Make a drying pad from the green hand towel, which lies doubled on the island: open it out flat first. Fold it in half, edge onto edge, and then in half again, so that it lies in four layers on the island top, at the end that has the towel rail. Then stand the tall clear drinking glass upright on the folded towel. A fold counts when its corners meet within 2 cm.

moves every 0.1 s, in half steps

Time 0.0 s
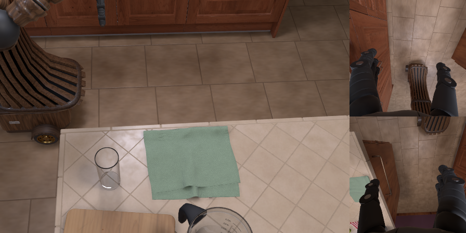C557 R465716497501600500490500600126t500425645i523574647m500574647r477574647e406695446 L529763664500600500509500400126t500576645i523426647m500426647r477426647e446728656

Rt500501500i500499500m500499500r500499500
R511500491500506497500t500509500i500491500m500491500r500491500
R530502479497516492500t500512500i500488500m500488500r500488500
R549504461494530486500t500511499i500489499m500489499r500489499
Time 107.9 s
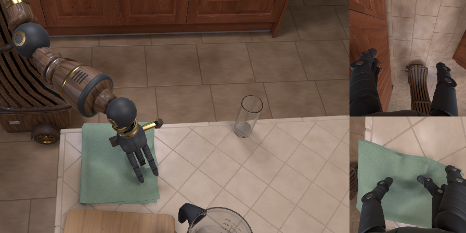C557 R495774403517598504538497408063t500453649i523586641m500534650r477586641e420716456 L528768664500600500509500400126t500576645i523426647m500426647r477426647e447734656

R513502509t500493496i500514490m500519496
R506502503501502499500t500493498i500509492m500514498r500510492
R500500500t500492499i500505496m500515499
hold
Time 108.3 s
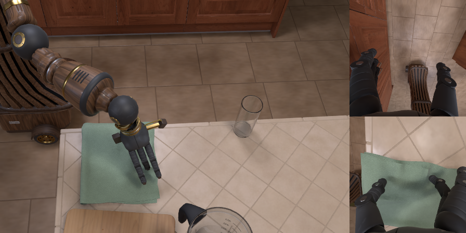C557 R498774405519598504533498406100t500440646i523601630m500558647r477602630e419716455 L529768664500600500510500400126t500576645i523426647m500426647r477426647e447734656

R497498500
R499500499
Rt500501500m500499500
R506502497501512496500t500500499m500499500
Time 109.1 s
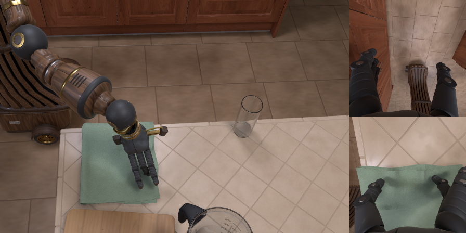C557 R501777403528596503513500401107t500437645i523603629m500562646r477603629e418717455 L529768664500600500510500400126t500576645i523426647m500426647r477426647e446734656

R500518500 L499498501
R499512499 L501498499
hold
R497506497t500498500m500502500
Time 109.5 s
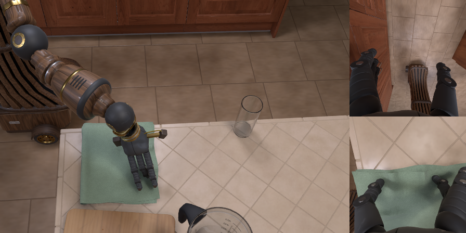C557 R501779403529596502510499401107t500437644i523603629m500562646r477603629e419718456 L528768664500600500509500400126t500576645i523426647m500426647r477426647e446733656

R497506494m500501500 L501500499
R498506493t500495500m500505500
Rt500497501m500502501
R500506497t500494500m500507500
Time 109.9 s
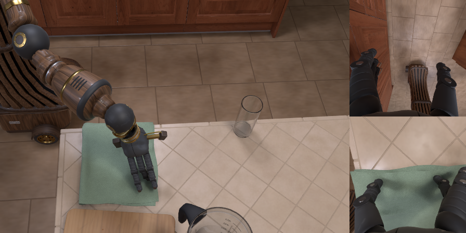C557 R501779402529596502510499401115t500433645i523603629m500566646r477603629e420718456 L529768664500600500509500400126t500576645i523426647m500426647r477426647e447733656

R498506496t500496500m500503500
R498506496t500493500m500508500 L499498499
R500506494t500494499m500508499
R503506500
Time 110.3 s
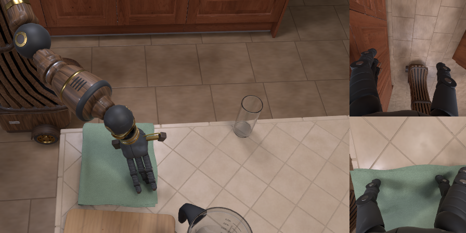C557 R501779400529596503510499401126t500427645i523603629m500571647r477603629e421717457 L528768664500600500509500400126t500576645i523426647m500426647r477426647e447734656

R502506507 L501500501
R499504513t500499500
R497504516t500504502i500499501m500496502r500499501
R498504511t500509503i500496503m500488504r500495504 L499498499
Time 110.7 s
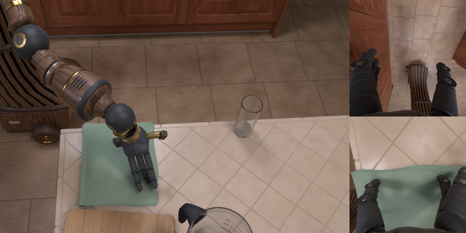C557 R501779403529596503510500401126t500427645i523603629m500574646r477603629e419718456 L529768664500600500510500400126t500576645i523426647m500426647r477426647e447734656

R497504506t500510503i500492506m500485505r500494505
R499500501t500511502m500483504r500494505
R499490499t500508502i500494505r500494505
R499476499t500505501i500493504m500491502r500494505
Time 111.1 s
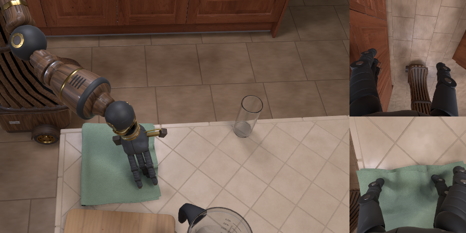C557 R501778403529596503510500401105t500437647i523595635m500559650r477596635e418718455 L529768664500600500510500400126t500576645i523426647m500426647r477426647e447734656

R499464501t500501500i500493504m500499500r500493505
R497468503t500490497i500510492m500514496r500507494
R497484503r500507494
Rr500508493 L500500500
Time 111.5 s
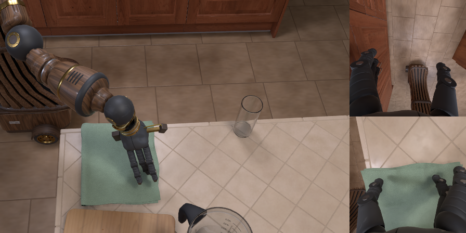C557 R501772403529596503510500401117t500431646i523599632m500567648r477597634e416716454 L528768664500600500509500400126t500576645i523426647m500426647r477426647e447734656

Rm500504498r500506495
L499500499
hold
R496494504497502500500t500506500m500496500 L499498501
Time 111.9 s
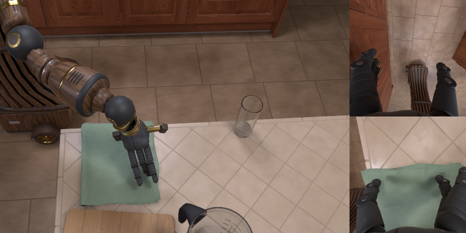C557 R501773404529596503511500401124t500428645i523602629m500570647r477603629e416716454 L528768664500600500510500400126t500576645i523426647m500426647r477426647e446734656

R498492520489510506500t500513500m500488500 L503500500
R502490540481518512500t500512500m500488500
R503486554475522515500t500509500m500489500
R502484564470526516500t500506500m500489500
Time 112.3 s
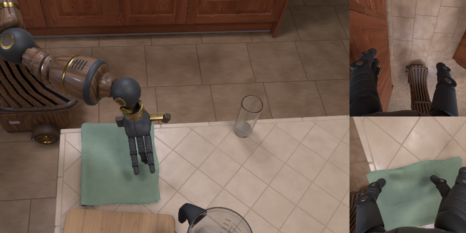C557 R501771411521597487500487401099t500440645i523602629m500557647r477603629e410718452 L529768664500600500509500400126t500576645i523426647m500426647r477426647e447733656

R500484568465528514500t500505500m500489500
R500486568464528513500t500505500m500489500 L500500500
R502494561468526511500t500507500m500489500 L500500500
R501500552471522509500t500508500m500488500
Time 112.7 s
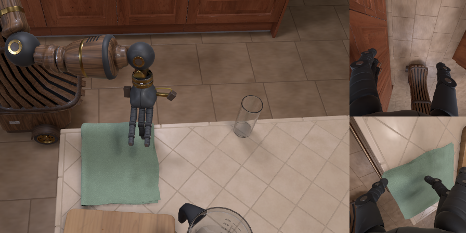C557 R501768424507591460482461410080t500446646i523603629m500544647r477603629e413728459 L529768664500600500509500400126t500576645i523426647m500426647r477426647e447734656

R499504545473518506500t500509500m500488500
R498508541476516505500t500509500m500489500
R498512538478516504500t500509500m500495500
R496518537478514504500t500509499m500496499
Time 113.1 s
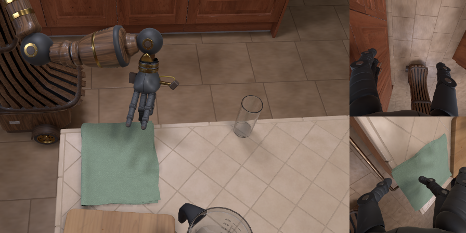C557 R500769434497582443472445421058t500456646i523603629m500532647r477603629e418740470 L528768664500600500509500400126t500576645i523426647m500426647r477426647e446734656

R496520534478512504500t500509499
R496518531479512502500t500511500m500498500
R495510520486508501500t500504500i500499501m500492499r500499501
Ri500501500m500499500r500499500
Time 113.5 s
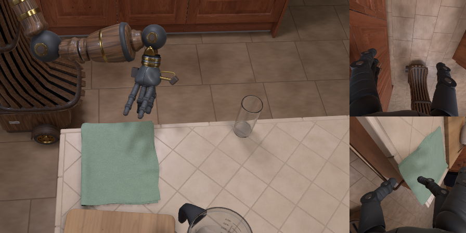C557 R499773439491573433467434433045t500466645i523602629m500528646r477603629e420748481 L529768664500600500509500400126t500576645i523426647m500426647r477426647e447734656

R501500501t500503500m500497500
Rt500511498i500497502m500489497r500497502
R501500501t500501500i500499500m500502501r500502499
Rt500501500i500502498m500505501r500501499
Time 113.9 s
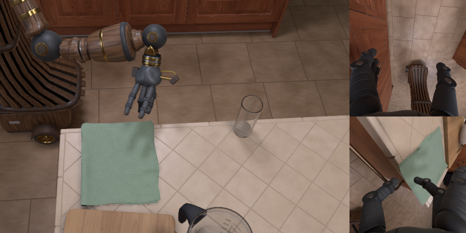C557 R500773440491573432467433433033t500471644i523599633m500521645r477601630e421748481 L529768664500600500510500400126t500576645i523426647m500426647r477426647e446734656

Ri500502498r500501499
R505514494t500498500m500506500
R511534485i500503498r500502498 L500498497
R513540482i500503498r500502498
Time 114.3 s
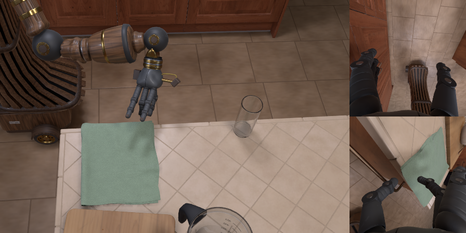C557 R501777438491573432467433433044t500468645i523598633m500530646r477599633e422749482 L528768664500600500510500400126t500576645i523426647m500426647r477426647e447734656

R513536482i500504496m500501500 L501500499
R510528480 L500500500
R506518478i500503497r500502498
R503514484i500502498r500505495
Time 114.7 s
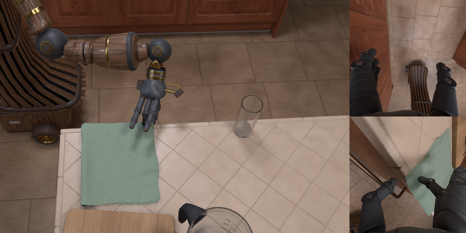C557 R504783434490573432467433433045t500468645i523599633m500531646r477597634e424748484 L529768664500600500509500400126t500576645i523426647m500426647r477426647e447734656

R500514494 L497498500
R495510506
R495502514 L499498501
R498502517i500505496m500498500 L501500499
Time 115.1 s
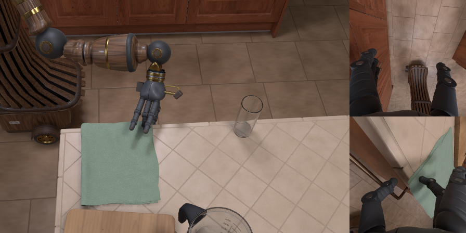C557 R503785435491573432467433433047t500468645i523598634m500533646r477598633e424749485 L528768664500600500510500400126t500576645i523426647m500426647r477426647e446734656

R499502516
R498502511m500497500 L503500497
R497500506i500503497
R497494500m500496500
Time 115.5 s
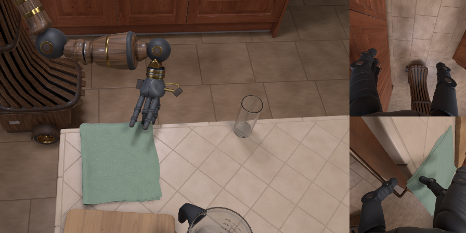C557 R503785437491573432467433433048t500468645i523601631m500533647r477598633e423750485 L529768664500600500509500400126t500576645i523426647m500426647r477426647e447733656

R496486496i500502498m500495500
R489484485i500503497m500497500
R485490475m500500499 L499500501
R486494479m500501500
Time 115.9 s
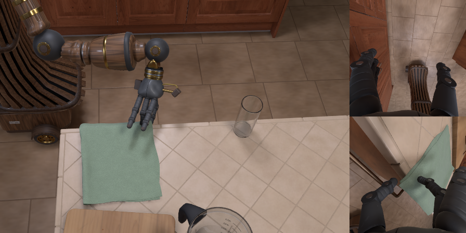C557 R501783434490573432467433433044t500468645i523600631m500529647r477598633e421749482 L529769664500600500509500400126t500576645i523426647m500426647r477426647e447734656

R492496490
Rm500501500 L500498500
R503500503 L501500501
Rt500502500i500502498m500498500
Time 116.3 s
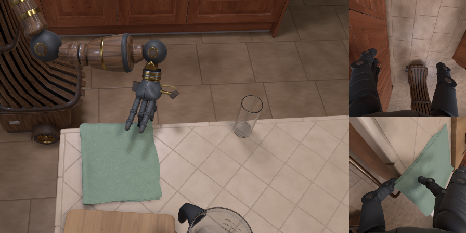C557 R500783433491573432467434433045t500468645i523600631m500531646r477598633e420748481 L529768664500600500510500400126t500576645i523426647m500426647r477426647e447734656

R496494499t500503499m500495499r500504496
R490488499t500501500m500499500r500505496 L497498500
R490488502t500502500i500503497m500499500
R494490503t500506499i500502498m500491498r500503497
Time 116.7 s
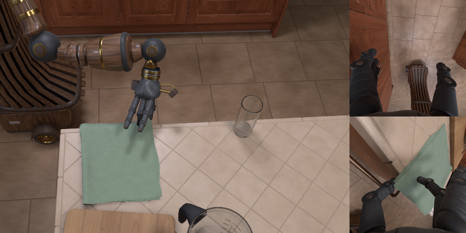C557 R499781433491573432467434433041t500469644i523599632m500528646r477600632e419748480 L528768664500600500510500400126t500576645i523426647m500426647r477426647e446734656

R496490504t500501500i500503497m500499500r500503497 L501500499
R499490504t500504501m500497501r500502498
R500490503t500503501m500498501
R501492501t500506501m500494501
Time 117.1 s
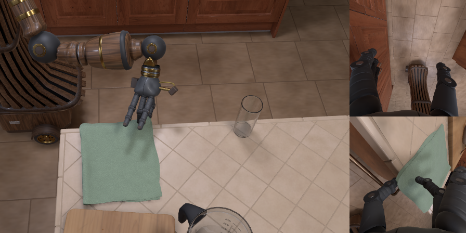C557 R499779434491573432467434433033t500473645i523599633m500524646r477599632e419748479 L529768664500600500510500400126t500576645i523426647m500426647r477426647e447734656

R500492503t500505500m500495500
R501494501t500507500m500495500
Rm500495500 L501500499
Rt500505500m500495500
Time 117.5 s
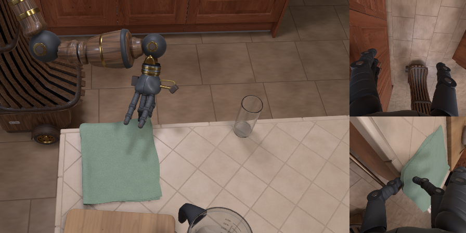C557 R500778435491573432467434433020t500480645i523599633m500518647r477599632e420747480 L528768664500600500509500400126t500576645i523426647m500426647r477426647e446733656

R503502500t500505500m500495500 L500500500
R501502501t500505500m500495500
R500502503t500505500m500495500
Rt500505500m500495500
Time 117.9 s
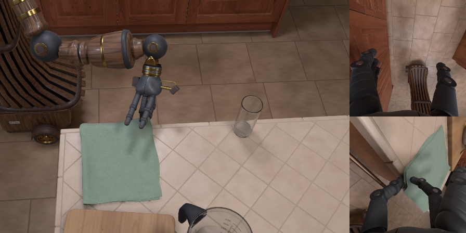C557 R500779435491573432467434433009t500485645i523599633m500512647r477600632e421748480 L528768664500600500509500400126t500576645i523426647m500426647r477426647e446734656

R495490493513500498500t500505500m500495500 L500500500
R491478483530500497500t500505500m500494500 L499500501
R486472477535498497500t500503500m500494500
R485474475534498496500t500500499m500494500 L496496499
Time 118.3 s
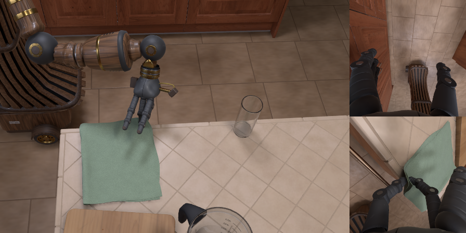C557 R498776432492583445467446423000t500489646i523599633m500507647r477600632e418741471 L529769664500600500509500400126t500576645i523426647m500426647r477426647e446734656

R489484485522500496500t500502499m500494499
R499494499t500512495i500502498m500484492r500501499
Rt500521490i500499500m500473483r500498501
R503498503t500526486i500496503m500466476r500495504
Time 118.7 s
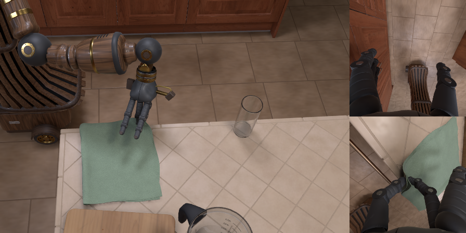C557 R497774430493588454466455418000t500488646i523597634m500505648r477598633e417736467 L529768664500600500510500400126t500576645i523426647m500426647r477426647e446734656

Ri500496503r500494504
Ri500497502r500496503
R495498493503498500500i500498501r500498501
R490490472514496499500i500499500 L501500499
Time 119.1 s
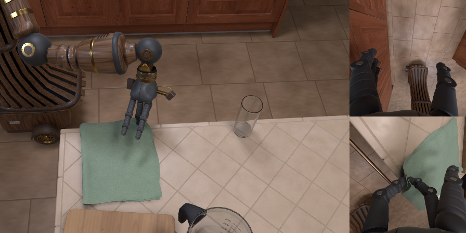C557 R497774430494589455466455417000t500488645i523588641m500505648r477589640e417736466 L528768664500600500510500400126t500576645i523426647m500426647r477426647e447734656

R483482450525496499500i500501499r500501500 L501500499
R478478435532496497500
R475476426534494496500
R478480423527494497500r500499500
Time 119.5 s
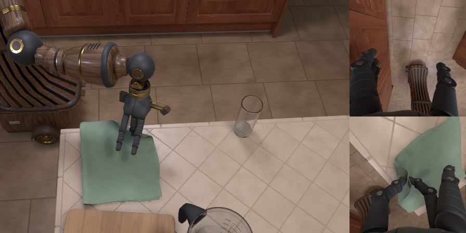C557 R493770417496597475469475408000t500488645i523584643m500505647r477588640e414723456 L529768664500600500509500400126t500576645i523426647m500426647r477426647e447734656

R482488424518494498500r500497502
R484494426510492498500r500496502
R485496424503490500500r500496502 L499498501
R492498423494484500500r500498501 L500498497
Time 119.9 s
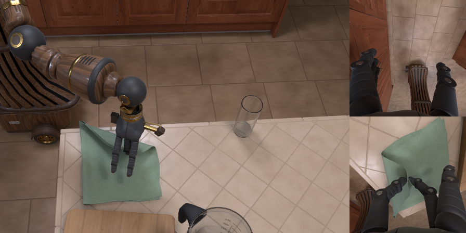C557 R490768401498599484475485404000t500488646i523584643m500505647r477584643e419717455 L528768665500600500510500400126t500576645i523426647m500426647r477426647e446734656

R506496427487476499500r500497501 L503500497
R531486442477460498500r500497501
R547478457470450497500r500497501
R545476468471452496500r500496502
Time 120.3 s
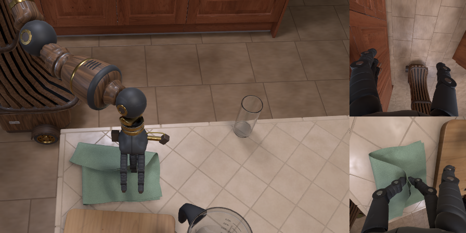C557 R495766387506596471501471404000t500488645i523584643m500505647r477581644e425714458 L529768664500600500509500400126t500576645i523426647m500426647r477426647e447733656

R539480478478462494500
R524488489489478498500 L499500501
Rr500499500
R504500501499500499500
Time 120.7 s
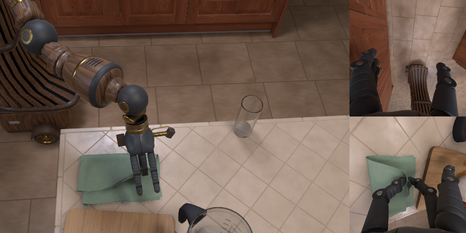C557 R501763384513592464518462409000t500488645i523584643m500505647r477577645e426714458 L528768664500600500509500400126t500576645i523426647m500426647r477426647e446734656

hold
R500498500
R497498500
L500498500
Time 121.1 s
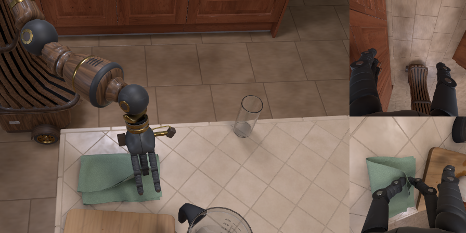C557 R501763384514592464517462409000t500488645i523584643m500505647r477577645e425715458 L528768664500600500510500400126t500576645i523426647m500426647r477426647e446734656

R499500499
hold
hold
R510500495496492502500
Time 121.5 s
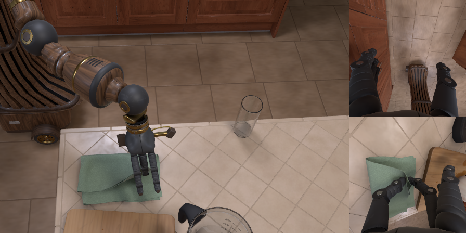C557 R501763384514592464517462409000t500488645i523584643m500505647r477577645e425714458 L528768664500600500509500400126t500576645i523426647m500426647r477426647e446734656

R521502489489484503500
R525502487487482505500
R521500489490486505500
R511500494493492502500
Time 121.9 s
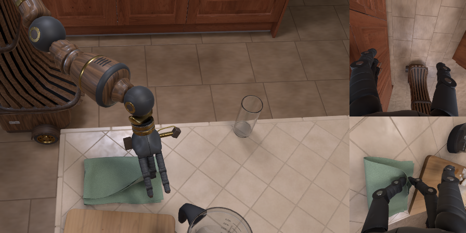C557 R506764382515590459528456415000t500488645i523584643m500505647r477577645e431713461 L529768664500600500509500400126t500576645i523426647m500426647r477426647e446734656

hold
L497498500
R499498499
R499498499
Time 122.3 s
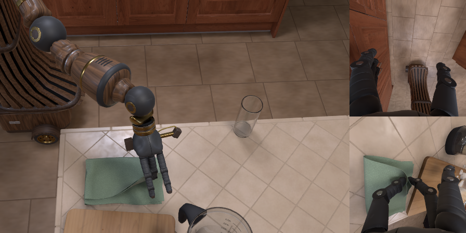C557 R506764381516589457529454416000t500488645i523584643m500505647r477577645e431714461 L528768664500600500509500400126t500576645i523426647m500426647r477426647e447734656

L500500500
hold
R501498501
R504508496501500493500
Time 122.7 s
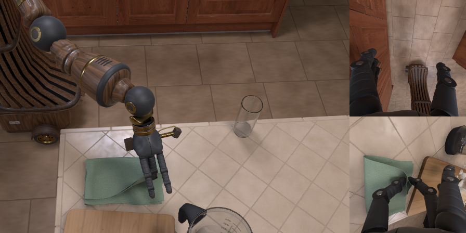C557 R506764381516589457529454416000t500488645i523584643m500505647r477577645e431713461 L528768664500600500509500400126t500576645i523426647m500426647r477426647e446734656

R509526481501500482500
R509536473499500475500
R509536473496500472500
R509534478496500475500
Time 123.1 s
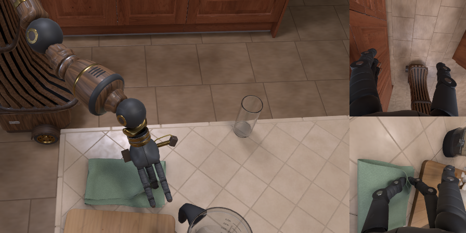C557 R508771376530585457521450416000t500488645i523584643m500505647r477577645e428715460 L529768664500600500509500400126t500576645i523426647m500426647r477426647e447734656

R508532485495502479500
R505524491495502485500
hold
hold
